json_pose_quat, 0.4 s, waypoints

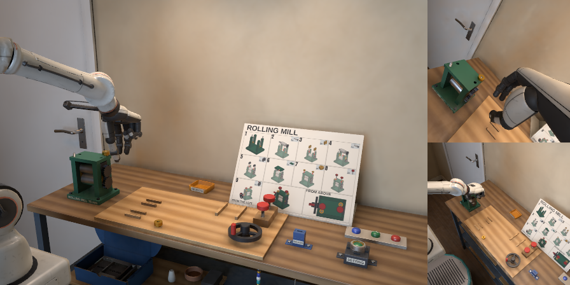R 549 7 198, 11 1 -99, 95 29 11, 39, tips 21 37 177, 34 96 178, 9 97 178, -14 57 94, -31 56 84. Base. Camera -478 -842 609, 87 42 -28, 43 -90 0
{"arm": {"position": [0.549, 0.007, 0.198], "rotation": [0.040, 0.593, 0.804, 0.037], "gripper": 0.039, "thumb": [0.021, 0.037, 0.177], "index": [0.034, 0.096, 0.178], "middle": [0.009, 0.097, 0.178], "ring": [-0.014, 0.057, 0.094], "little": [-0.031, 0.056, 0.084]}, "base": [0.000, 0.000, 0.000]}

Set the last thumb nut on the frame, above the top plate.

{"arm": {"position": [0.510, -0.082, 0.164], "rotation": [0.053, 0.548, 0.835, 0.024], "little": [-0.030, 0.055, 0.084]}}
